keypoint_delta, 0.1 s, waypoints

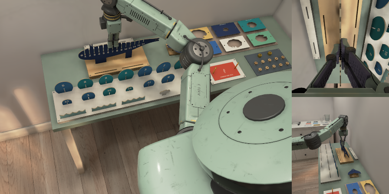R -62 849 786, 0 100 0, 31 -1 -95, 2. Base. Camera 971, 8 85 52, 100 -9 0

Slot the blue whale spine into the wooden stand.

R500510500502500496498500504 B500500500
